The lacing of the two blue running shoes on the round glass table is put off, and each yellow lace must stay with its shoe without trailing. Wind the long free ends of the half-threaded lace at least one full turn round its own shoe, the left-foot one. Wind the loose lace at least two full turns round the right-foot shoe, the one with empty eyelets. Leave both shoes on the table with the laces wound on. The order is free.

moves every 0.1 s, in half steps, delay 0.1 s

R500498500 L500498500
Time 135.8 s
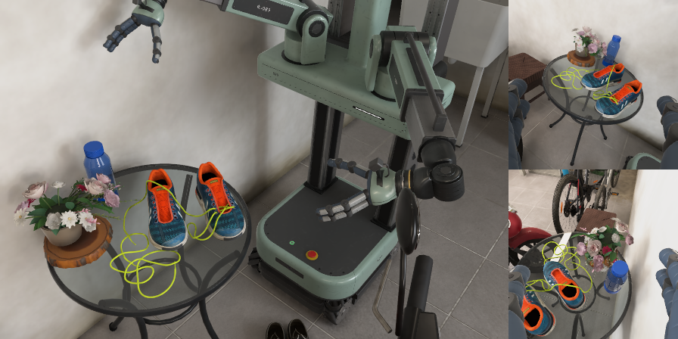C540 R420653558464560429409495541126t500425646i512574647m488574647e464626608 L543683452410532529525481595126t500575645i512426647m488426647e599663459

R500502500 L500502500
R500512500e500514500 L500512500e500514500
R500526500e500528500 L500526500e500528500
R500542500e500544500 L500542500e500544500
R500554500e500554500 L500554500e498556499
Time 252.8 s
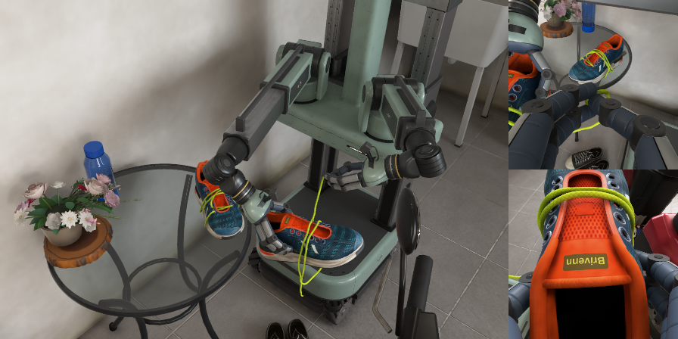C540 R523724458571564470461499408074t500451645i512543647m488541647e490686499 L551711486418547533537500593000t500503645i512496647m488498647e603686491

R495394507 L507634507498510496500
R498394510500504497500 L505634511
R498394513498504499500 L504634512498504496500
R500392517498506499500 L502634514
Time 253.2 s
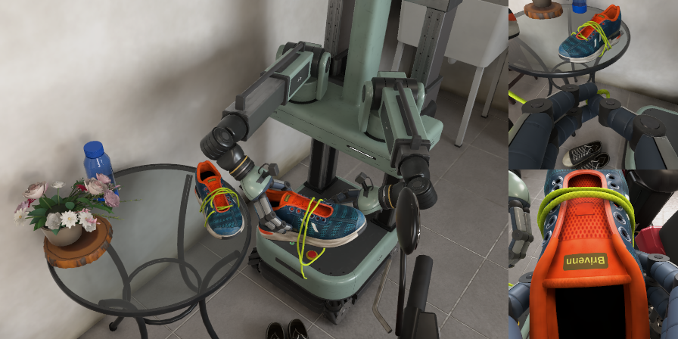C540 R522706459570563467458499409074t500451645i512543647m488541647e489672502 L552735488420548536541500591000t500503645i512496647m488499646e603704491

R501392520 L500634514499502494500
R503392524501504498500 L498634510
R503392527 L497634508
R504390532502502501500 L496632499498500496500
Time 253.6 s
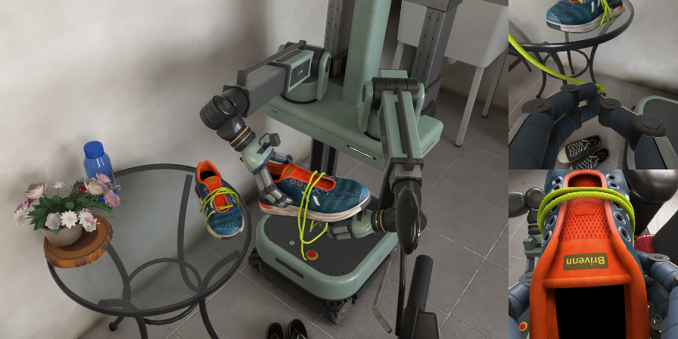C540 R523688463569563465456499410074t500451645i512543647m488541647e490656506 L552759490421549537542500591000t500503645i512496647m488499646e602722491

R504392539502502504500 L492628490
R506402553503500510500 L490614466498498496500
R508422569505498511500 L487592439498496499500
R507460583507494515500 L485544414500494500500
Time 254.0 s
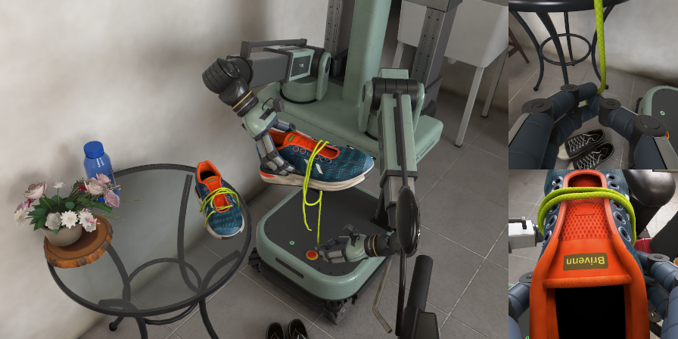C540 R524671471566567466456498410074t500451645i512543647m488541647e493640513 L551779485421550536541500591000t500503645i512496647m488499646e601738486

R506500589508492516500 L484496398500492500500t500481488i500517491m500516491
R505540587509488519500 L482446397499492502500t500487493i500512494m500511494
R505566577507488517500 L478416406500490503500t500490495i500509496m500508496
R504584564507486515500 L475394421501490506500
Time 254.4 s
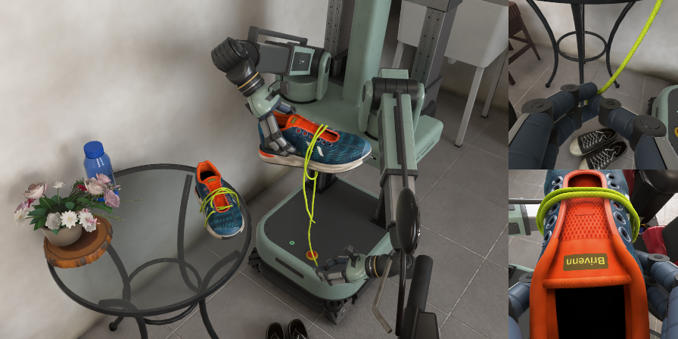C540 R525675486560575473461498408074t500451645i512543647m488541647e497640523 L548775467419549532537500593000t500503645i512496647m488499646e599736471

R504592554505486513500 L473382437502490504500
R504596542506486512500 L475374453501490506500
R503596534505486511500 L474370464501490506500
R503596524504488508500 L476368476501492506500t500488494i500511495m500510495
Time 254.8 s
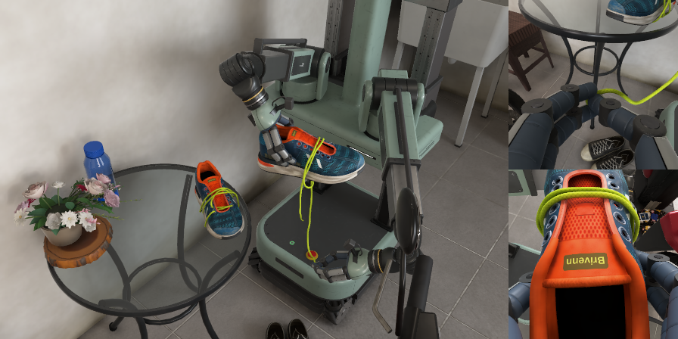C540 R525692494556581480468499405074t500451645i512543647m488541647e500652528 L543754457416547528532500595000t500503645i512496647m488499647e597720465

R503596517501490506500 L477364484502492504500t500489494i500510495m500509495
R507596507502492504500 L484362491
R510596500 L487362498t500490495i500509496m500508496
R514596490500498503500 L492362501500498500500t500488494i500511495m500510495
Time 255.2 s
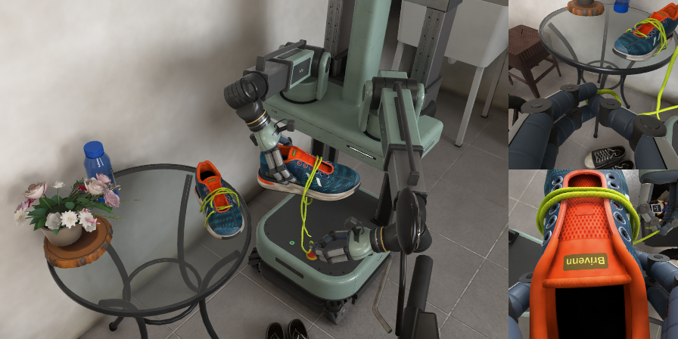C540 R526710496554583484474499404074t500451645i512543647m488541647e502666528 L540730455415546526529500596000t500503645i512496647m488499646e595701464

R515594482 L495362507498500499500t500489495m500509496
R517594475500502500500 L500360510t500490495i500509496m500508496
R515594472500506497500 L501360513498502499500t500488494i500511495m500510495
R513596468499506494500 L503362517t500486492i500513494m500512494
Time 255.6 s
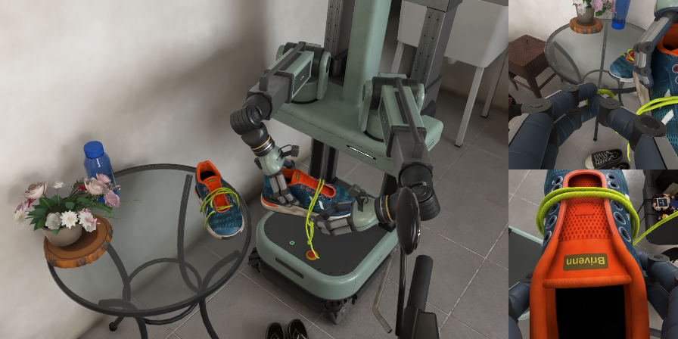C540 R529727492554583484473499404074t500451645i512543647m488541647e505680525 L540706456416547525528500596000t500503645i512496647m488499646e594681466

R509594462497506493500 L506366523500504497500t500484491i500515493m500514493
R504586449495506489500 L510378539t500482489i500516492m500515492
R497570434495508487500 L515400555t500480488i500518491m500517491
R489530419493508483500 L521454574500504500500t500479487i500519490m500518490
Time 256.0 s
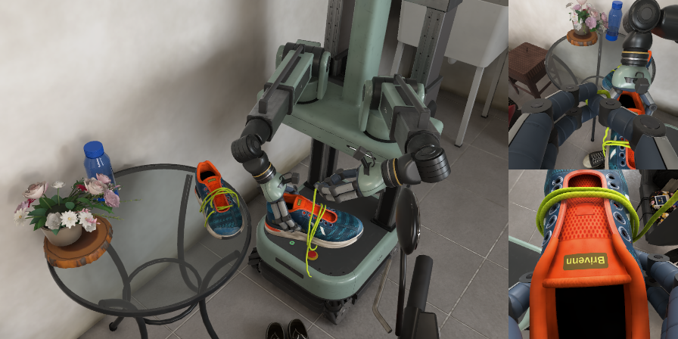C540 R531743483558579480469499405074t500451645i512543647m488541647e504695519 L541685462417549526530500595000t500503645i512496647m488499646e595663470

R480486410492508480500 L528512586
R474446411492508480500 L531562585500504500500t500481489i500517492m500516492
R472424419492508480500 L534592577t500487493i500512494m500511494
R472408432493508483500 L533610565501504498500t500490495i500509496m500508496
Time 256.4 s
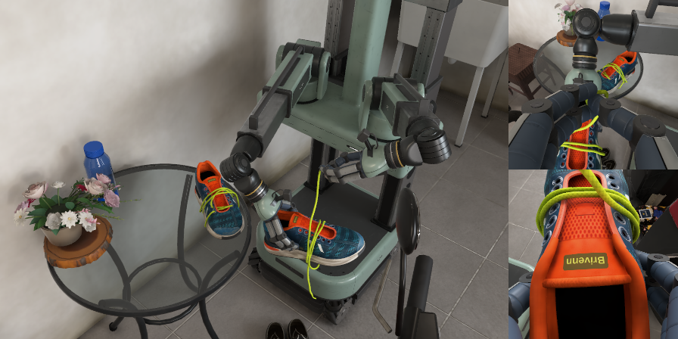C540 R528738468565571475465499406074t500451645i512543647m488541647e497694507 L546692476417549527531500595000t500503645i512496647m488499646e599669483

R473400444495508487500 L533618550
R479396461496506492500 L527620534t500488494i500511495m500510495
R484398474496506495500 L523618519498502499500t500486492i500513494m500512494
R489408488498504496500 L517606507t500484491i500515493m500513493
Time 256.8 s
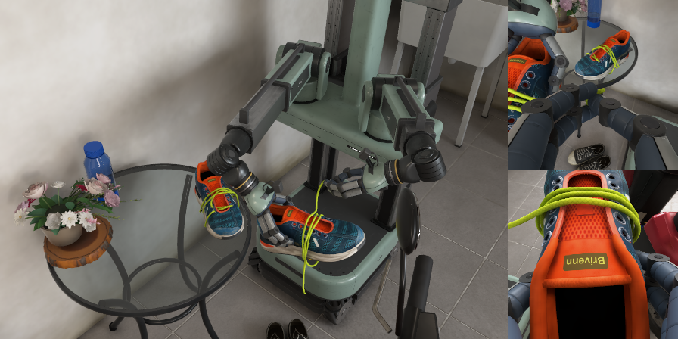C540 R524720460568567470461499408074t500451645i512543647m488541647e491682501 L551713483417549529533500594000t500503645i512496647m488499646e603686490

R493420495498504496500 L512590501t500482489i500516492m500515492
R496438502 L507568497t500480488i500518491m500517491
R498452503 L502550497t500479487i500519490m500518490
R498472503 L501528498t500484491i500515493m500513493
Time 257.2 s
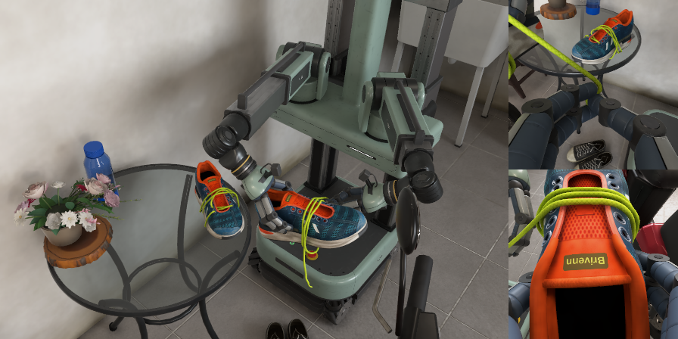C540 R523709459569566469459499409074t500451645i512543647m488541647e490673501 L553726483418549529533500594000t500503645i512496647m488499646e604697490

L500512500t500490495i500510496m500509496
Li500509496m500508496
Lt500488494i500511495m500510495
Lt500486492i500513494m500512494
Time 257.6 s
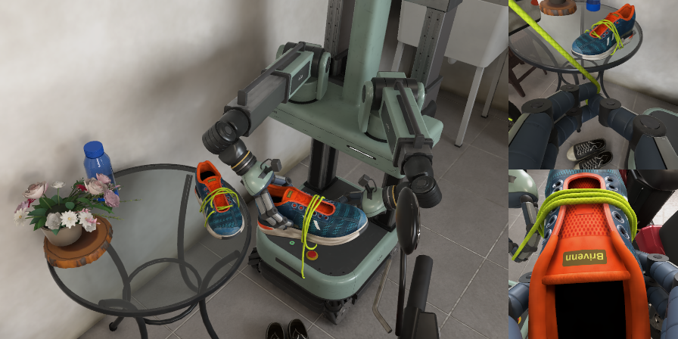C540 R523708459568566469460498409074t500451645i512542647m488540647e490672501 L553728483418549529533500594000t500503645i512496647m488499647e604698490

Lt500484491i500515493m500513493
Lt500482489i500517492m500515492
Lt500481488i500517491m500516491
Lt500480488i500518491m500517491
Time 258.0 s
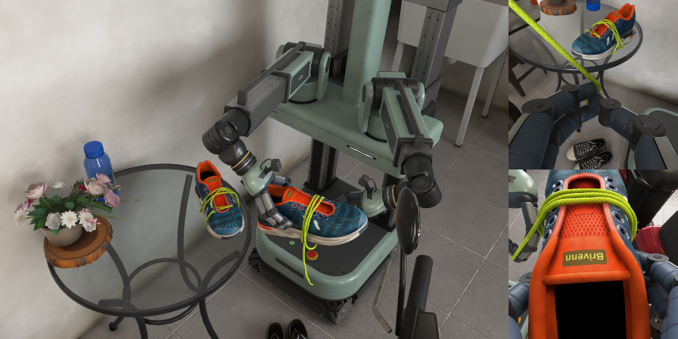C540 R523708459568566468460498409074t500451645i512542647m488541647e490672501 L553728483418549529533500594000t500503645i512496647m488499646e604698490

Lt500479487i500519490m500517490
hold
hold
hold
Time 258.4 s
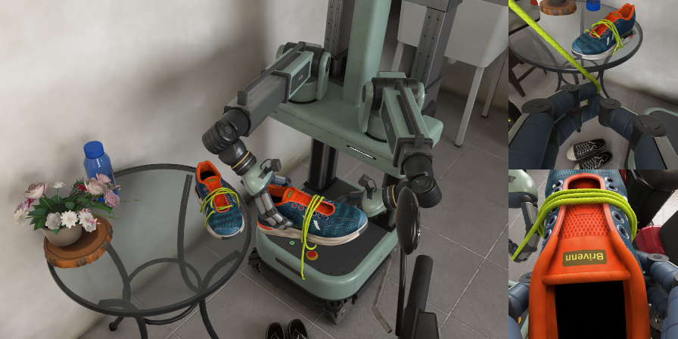C540 R523708459568566468460498409074t500451645i512542647m488541647e490672501 L553728483418549529533500594000t500503645i512496647m488499646e604698490

hold
Lt500485492i500514494m500512494
Lt500490495i500510496m500508496
Li500509496
